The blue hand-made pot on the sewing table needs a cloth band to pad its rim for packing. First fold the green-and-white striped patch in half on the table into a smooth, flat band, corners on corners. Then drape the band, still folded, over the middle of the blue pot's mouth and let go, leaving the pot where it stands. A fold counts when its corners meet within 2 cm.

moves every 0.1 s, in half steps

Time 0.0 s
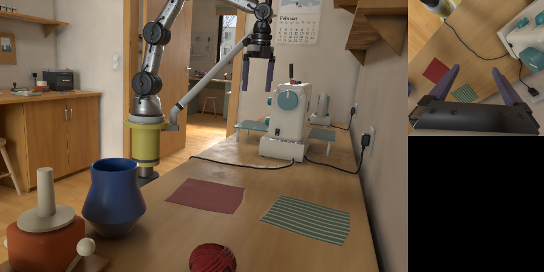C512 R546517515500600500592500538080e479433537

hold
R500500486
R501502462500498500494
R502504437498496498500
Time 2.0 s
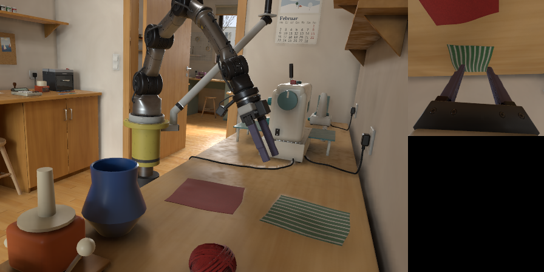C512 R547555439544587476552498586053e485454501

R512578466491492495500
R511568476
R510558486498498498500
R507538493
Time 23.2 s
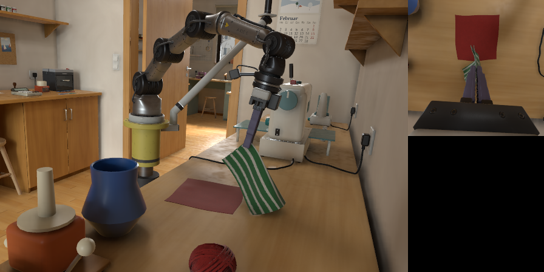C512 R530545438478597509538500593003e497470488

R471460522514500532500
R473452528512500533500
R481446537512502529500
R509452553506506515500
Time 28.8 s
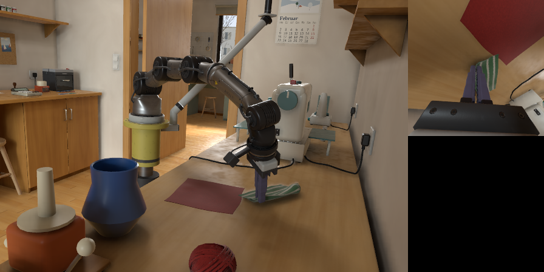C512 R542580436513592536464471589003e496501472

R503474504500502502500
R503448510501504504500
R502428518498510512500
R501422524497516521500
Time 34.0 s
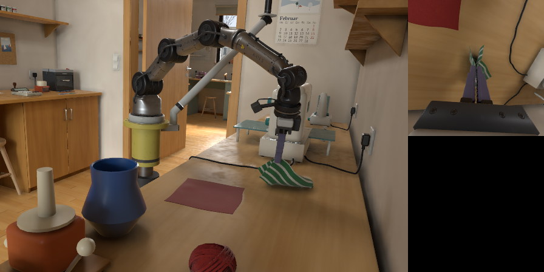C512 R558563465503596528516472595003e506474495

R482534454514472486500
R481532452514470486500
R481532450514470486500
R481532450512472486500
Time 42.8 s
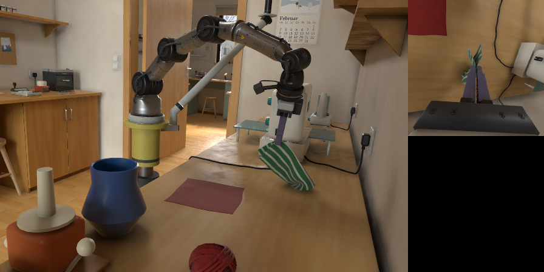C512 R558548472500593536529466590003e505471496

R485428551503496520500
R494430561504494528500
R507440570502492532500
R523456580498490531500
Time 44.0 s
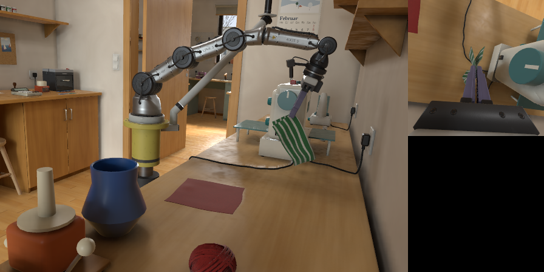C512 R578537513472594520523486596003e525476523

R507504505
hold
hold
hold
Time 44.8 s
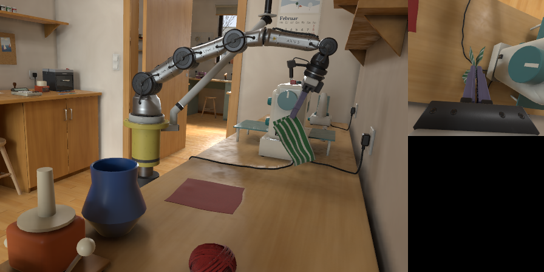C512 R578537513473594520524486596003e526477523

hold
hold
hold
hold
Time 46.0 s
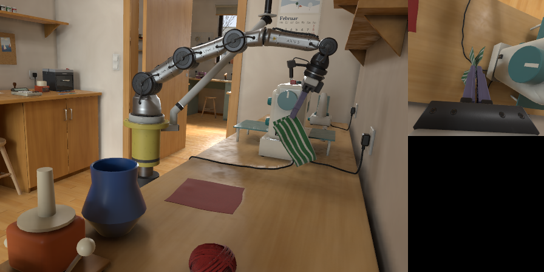C512 R578537513473594520524486596003e526477523

hold
hold
hold
R508500511500506498500
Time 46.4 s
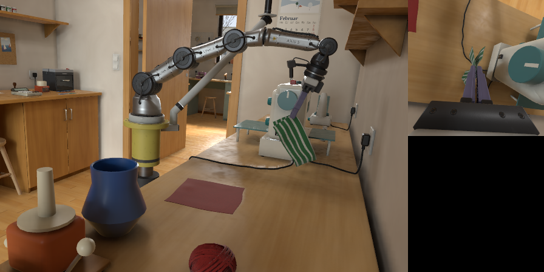C512 R578537513473594520524486596003e526477523

R508504511
R485516462502476500500
R456528401508446499500
R438542353519442491500
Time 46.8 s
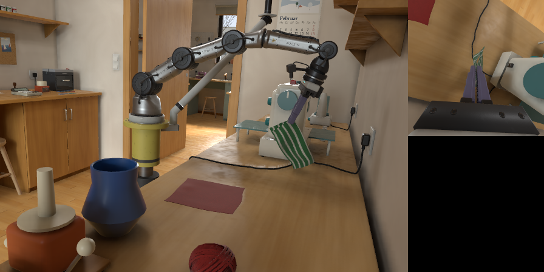C512 R573541500470594518501481598003e525478519

R429552332530452482500
R431566336538472469500
R437578351542490456500
R444590368532500455500
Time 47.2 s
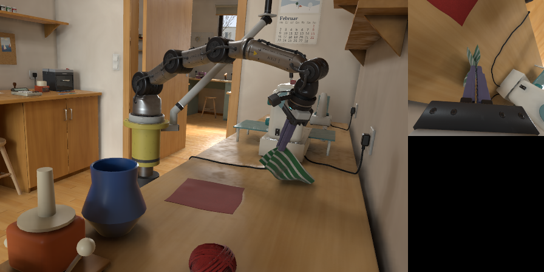C512 R558556466490591541477458588003e513486492

R452594385519502459500
R460588398504504467500
R463578408493504475500
R469558423487502482500
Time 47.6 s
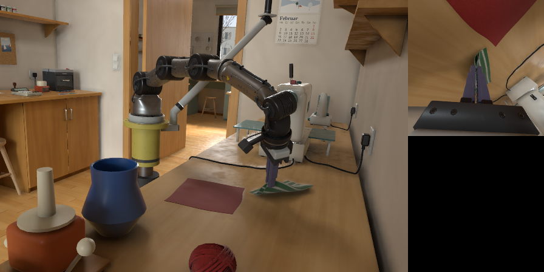C512 R549575444512590543470462588003e501499476

R476540439484500488500
R482524454487500494500
R488514469491500495500
R494506483
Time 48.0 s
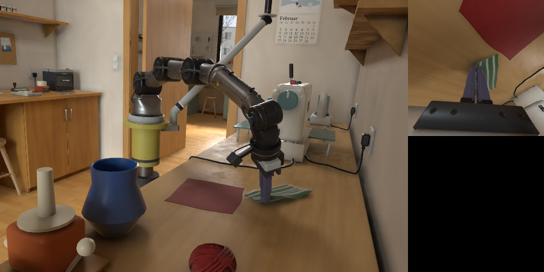C512 R545579435517592536468471590003e497502472

hold
hold
hold
R500502500498500500509
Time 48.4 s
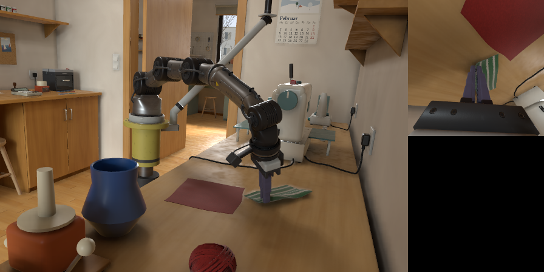C512 R545580435517592535468471590003e496502472

R502504500498500498523
R504502497
R503496495498500498513
R501490496499498496500
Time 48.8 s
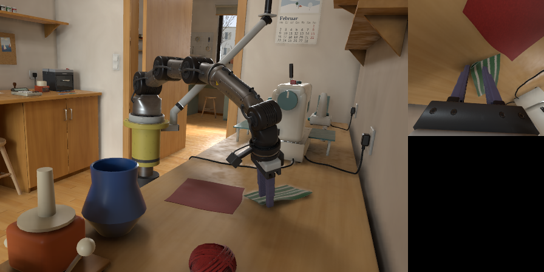C512 R546579435518592534467473591030e496502472

R502486498499496494505
R499484496496492488500
R499484496493488481500
R497486496491486477500
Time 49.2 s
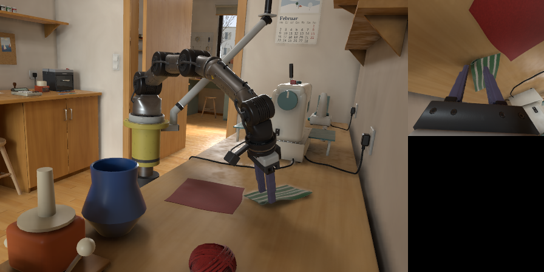C512 R546576434526591532458480589035e494497473

R496488499489486475500
R496488499489486475500
R495490497489486477500
R495492497492490483500
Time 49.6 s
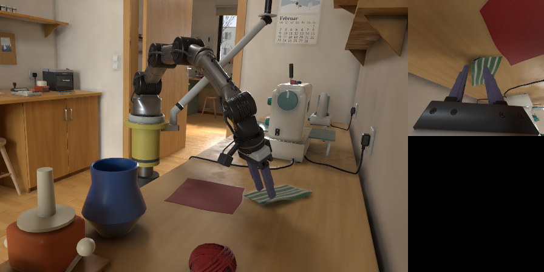C512 R545574433539588528447496585035e489489474

R494492499494492489500
R496494499497496494500
hold
hold
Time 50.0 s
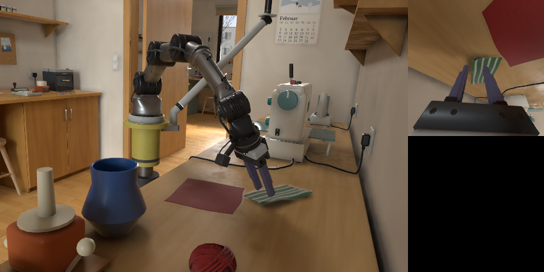C512 R544573433541587528445500583035e487487474

R504508501502498502500
R507518505506496503500
R507526507509496505500
R507530505506496503500
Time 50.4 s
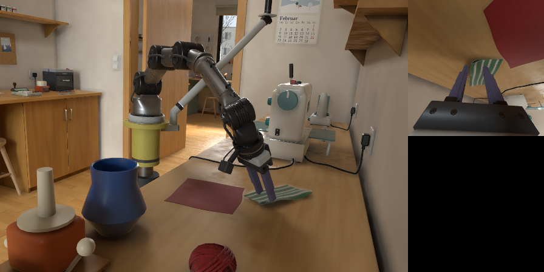C512 R546577434538586532443495582035e489492473

R505530503504498501500
R502524502502500502489
R502512498
R502506498500500500480
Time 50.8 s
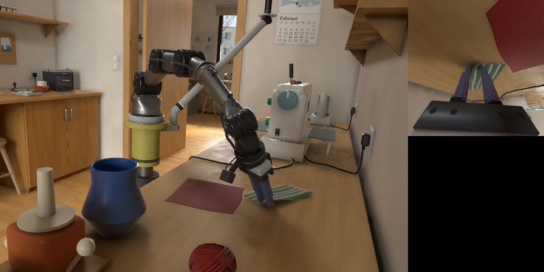C512 R546581434537586534443493582017e490497471

R502500498
R502500498498500500493
R502500498
R502500498500500500495
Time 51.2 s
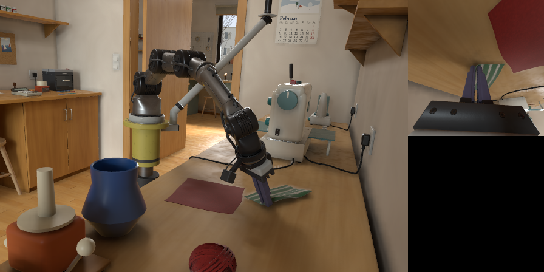C512 R546581434537587533443493582003e490498471

R502500498
R502500498
hold
hold
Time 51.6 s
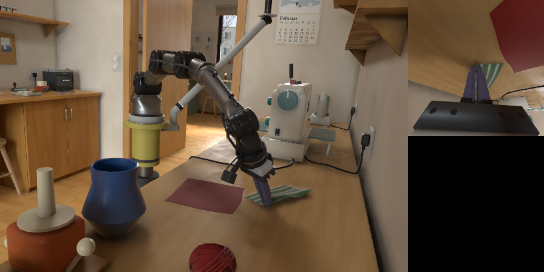C512 R547581433537586534443493582003e490498471

hold
R505476505
R509450509499500504500
R509430509493500511500
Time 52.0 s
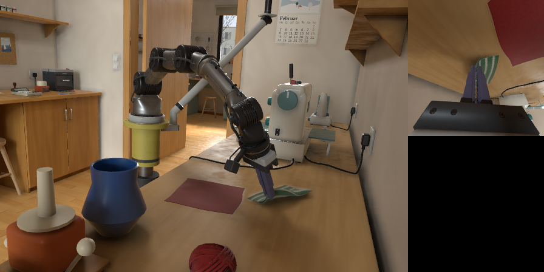C512 R548574435535588533443493582003e491494472

R504422512491498519500
R495412509486500528500
R485408508483504539500
R475412505480510545500
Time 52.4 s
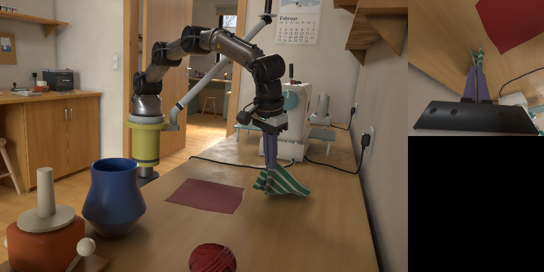C512 R546555437514597521447489584003e495481480

R466418501480516549500
R457426498482522549500
R449432497486528546500
R439436494487534540500
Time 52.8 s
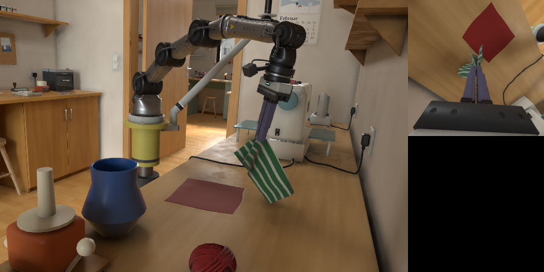C512 R536539436482598509468485593003e500476486

R432440491488540532500
R426444488493546521500
R419448485497550510500
R417454483501550504500
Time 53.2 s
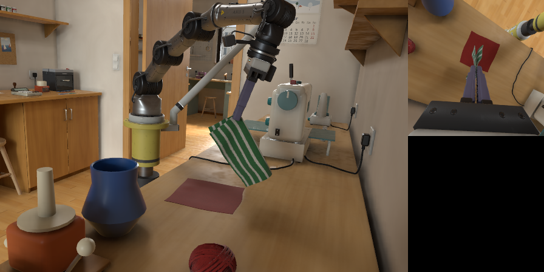C512 R519527433473595513504487599003e495471484

R415460483504552501500
R413466482504554499500
R412472480502554500500
R412476478500552500500
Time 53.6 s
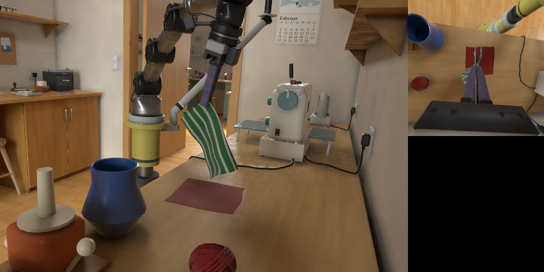C512 R500520429481595525543485589003e482467480

R412480474500552498500
R412484474500550498500
R411490472498548498500
R419496471496542499500
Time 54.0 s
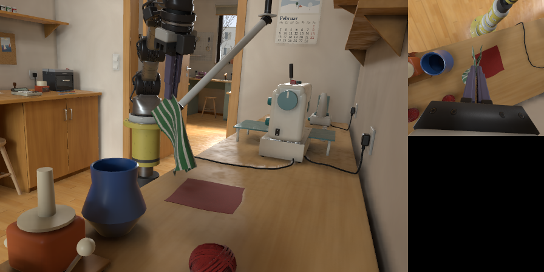C512 R481517423493596528572485567003e468465476

R427502469496536499500
R441506470494524499500
R456510476494514499500
R478508485496506501500
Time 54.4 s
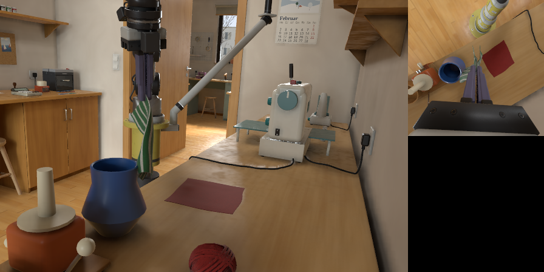C512 R469518417499597526582486555003e459465473

R493504495498502500500
hold
hold
hold
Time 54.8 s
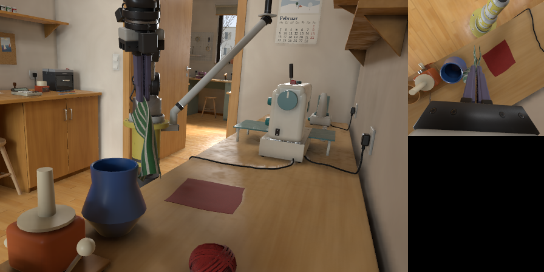C512 R469518417499597525582487555003e459465473

hold
hold
hold
hold
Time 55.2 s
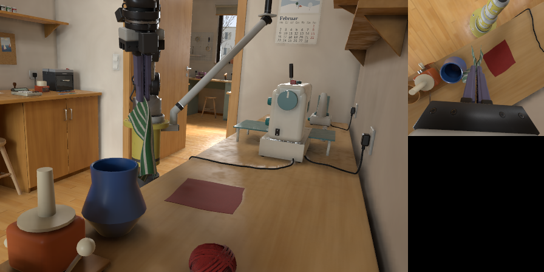C512 R469518417499597525582487555003e459465473

hold
hold
hold
hold
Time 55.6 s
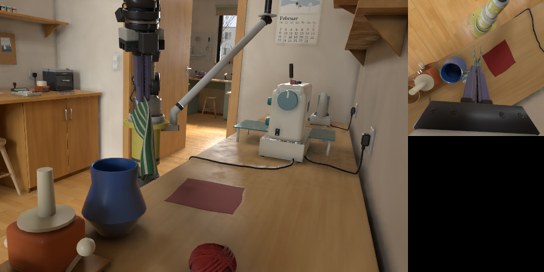C512 R469518417499597525582487555003e459465473

hold
hold
hold
hold
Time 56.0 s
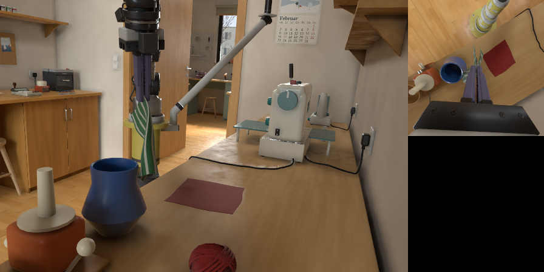C512 R469518417499597525582487555003e459465473

hold
hold
hold
hold
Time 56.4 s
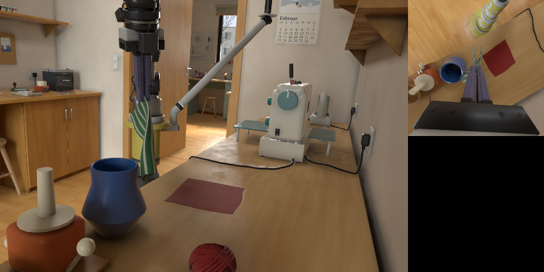C512 R469518417499597525582487555003e459465473

R490514487498498498500
R480528472495492497500
R475538465493482495500
R477538463489474491500
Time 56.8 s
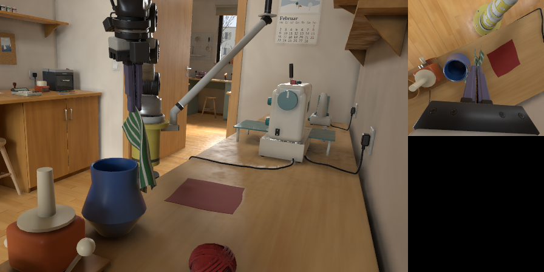C512 R465525411500598521576487564003e457469471

R479534464488470489500
R482530468490468487500
R484526472490468487500
R482524474490470487500
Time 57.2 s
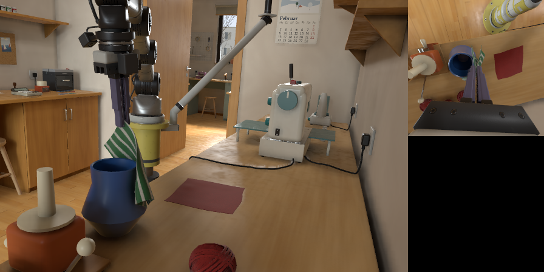C512 R461531405505599514558486580003e453472469

R485522476490470487500
R485520476490470487500
R483520478490470487500
R485520480490472487500
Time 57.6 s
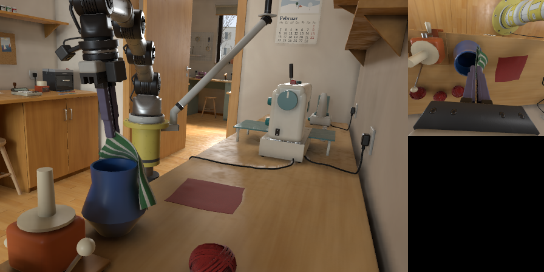C512 R457536400512599509536487592003e449474467

R485518478488472489500
R485516478488472489500
R485516478486472490500
R485516476485474490500
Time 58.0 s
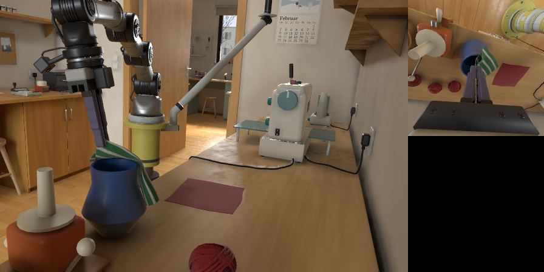C512 R454539395519598503515494599003e445477466

R483516476485474492500
R482518474483474494500
R482518472481476496500
R482516472484480498500
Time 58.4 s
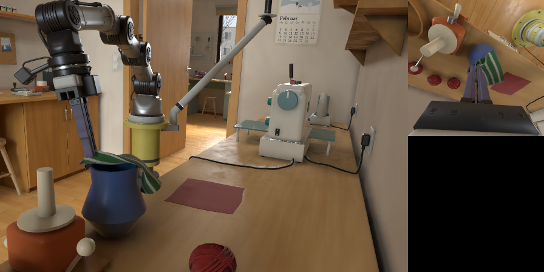C512 R450543389523597495497506600003e442479465

R482514472486488500500
R485510476488494502500
R490506487
R497502496498498500500
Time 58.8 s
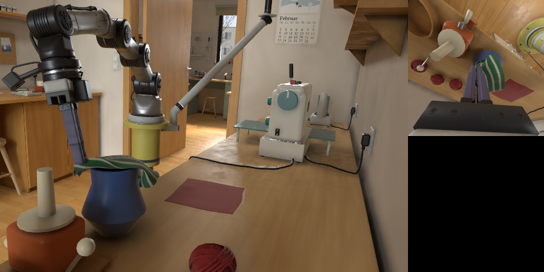C512 R447545385523597489492513599003e440481464

hold
hold
R500500500
hold
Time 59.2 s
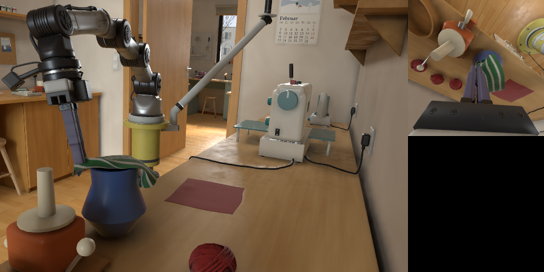C512 R448545385523597489492513599003e440481464

hold
R501498490496500499500
R500498482492500499500
R499500480490500501500
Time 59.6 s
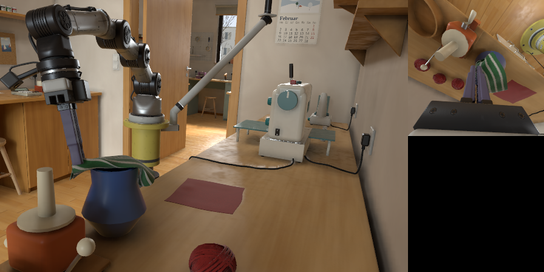C512 R447545383523596486492517598003e440482464

R500504482492500501500
R500504488
R501502494498500498500
hold
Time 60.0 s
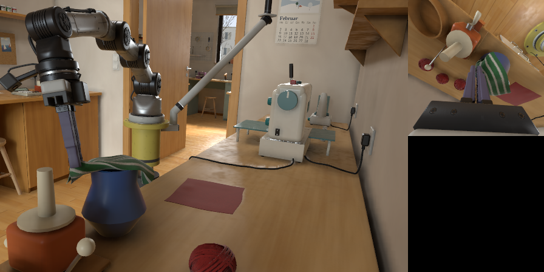C512 R448545380524596483492520598003e440483464

hold
R498500502
hold
hold
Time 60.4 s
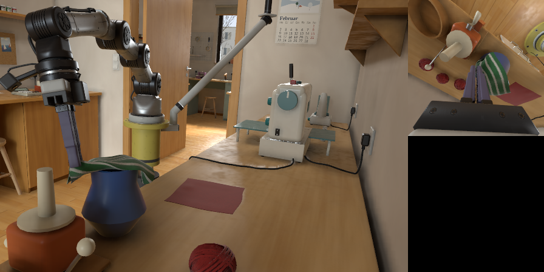C512 R447545381524596483492520598003e439482464

hold
R503500506
R504500512
R504500514
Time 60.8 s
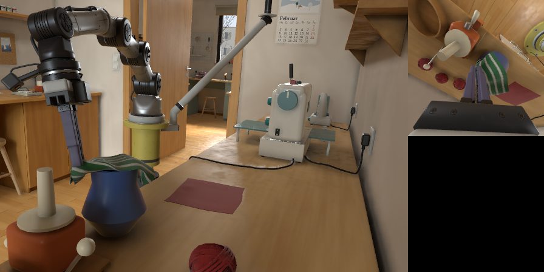C512 R448545382524596483492520598003e440480465

R504500512
hold
hold
hold
